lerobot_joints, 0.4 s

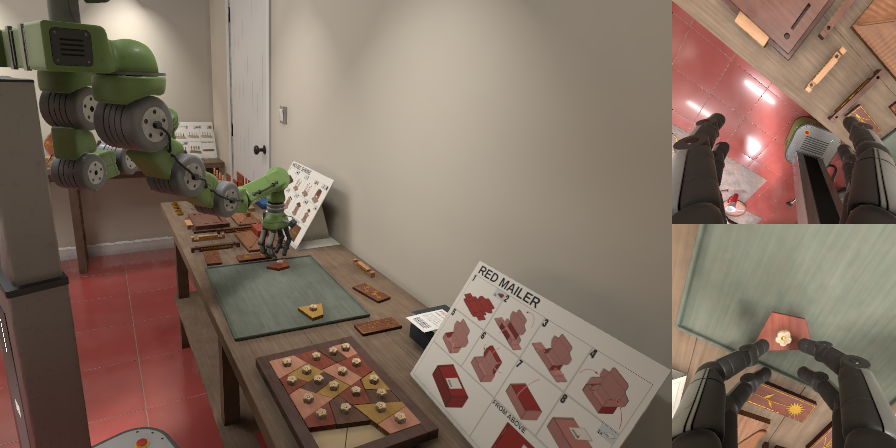R joints -22 41 5 48 141 117 -27, 607 13 54, 0 0 -100, -99 -16 0, 31, tips 19 -24 147, 18 23 147, -18 23 146, -18 -23 147. L joints 35 -2 83 33 62 -150 137, 459 463 209, 0 0 -100, 34 -94 0, 126, tips 18 74 147, 18 -74 147, -18 -74 147, -18 74 147. Torso joints 746. Base. Camera -303 -1172 640, 68 67 -30, 71 -70 4
{"right_j1.pos": -21.8, "right_j2.pos": 41.5, "right_j3.pos": 5.1, "right_j4.pos": 48.4, "right_j5.pos": 140.7, "right_j6.pos": 116.8, "right_j7.pos": -26.6, "right_grip.pos": 24, "right_thumb_x.pos": 18.5, "right_thumb_y.pos": -23.5, "right_thumb_z.pos": 146.6, "right_index_x.pos": 18.4, "right_index_y.pos": 23.3, "right_index_z.pos": 146.5, "right_middle_x.pos": -18.4, "right_middle_y.pos": 23.3, "right_middle_z.pos": 146.4, "right_ring_x.pos": -18.4, "right_ring_y.pos": -23.5, "right_ring_z.pos": 146.5, "left_j1.pos": 35.0, "left_j2.pos": -1.9, "left_j3.pos": 83.0, "left_j4.pos": 32.5, "left_j5.pos": 62.2, "left_j6.pos": -150.5, "left_j7.pos": 137.0, "left_grip.pos": 100, "left_thumb_x.pos": 18.4, "left_thumb_y.pos": 74.0, "left_thumb_z.pos": 146.6, "left_index_x.pos": 18.4, "left_index_y.pos": -74.1, "left_index_z.pos": 146.5, "left_middle_x.pos": -18.4, "left_middle_y.pos": -74.1, "left_middle_z.pos": 146.5, "left_ring_x.pos": -18.4, "left_ring_y.pos": 74.1, "left_ring_z.pos": 146.5, "t1.pos": 745.5, "forward.pos": 0.0, "left.pos": 0.0, "turn_left.pos": 0.0}

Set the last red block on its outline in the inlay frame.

{"right_j1.pos": -21.6, "right_j2.pos": 41.0, "right_j3.pos": 5.3, "right_j4.pos": 48.9, "right_j5.pos": 140.7, "right_j6.pos": 116.9, "right_j7.pos": -26.8, "right_grip.pos": 25, "right_thumb_x.pos": 18.5, "right_thumb_y.pos": -23.6, "right_thumb_z.pos": 146.6, "right_index_x.pos": 18.4, "right_index_y.pos": 23.2, "right_index_z.pos": 146.6, "right_middle_x.pos": -18.4, "right_middle_y.pos": 23.4, "right_middle_z.pos": 146.4, "right_ring_x.pos": -18.4, "right_ring_y.pos": -22.7, "right_ring_z.pos": 146.4, "left_j1.pos": 35.0, "left_j2.pos": -1.8, "left_j3.pos": 83.0, "left_j4.pos": 32.5, "left_j5.pos": 62.2, "left_j6.pos": -150.5, "left_j7.pos": 136.9, "left_grip.pos": 100, "left_thumb_x.pos": 18.4, "left_thumb_y.pos": 74.0, "left_thumb_z.pos": 146.6, "left_index_x.pos": 18.4, "left_index_y.pos": -74.1, "left_index_z.pos": 146.5, "left_middle_x.pos": -18.4, "left_middle_y.pos": -74.1, "left_middle_z.pos": 146.5, "left_ring_x.pos": -18.4, "left_ring_y.pos": 74.1, "left_ring_z.pos": 146.5, "t1.pos": 745.5, "forward.pos": -0.1, "left.pos": -0.1, "turn_left.pos": 0.0}
